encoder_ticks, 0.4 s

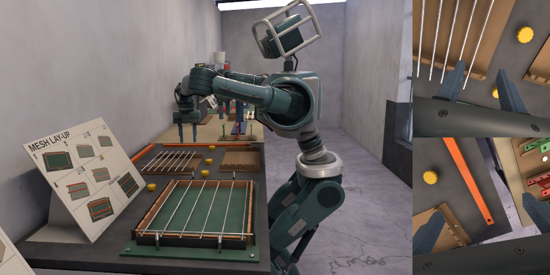R joints 109 82 -93 126 -78 102 -123, 329 -339 161, -1 -1 -100, -19 -98 1, 110. L joints 109 23 -106 98 107 -80 -14, 445 61 123, 0 0 -100, -100 -10 0, 44. Torso joints 316. Base. Camera 146 1391 436, 16 -96 -22, -99 -15 -5
3290,2979,993,3483,1159,3207,644,110,3292,2312,844,3158,3263,1134,1890,44,316,0,0,2048

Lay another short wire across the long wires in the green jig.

3289,2980,993,3483,1159,3206,643,110,3276,2234,863,3084,3269,1128,1837,44,316,0,0,2048
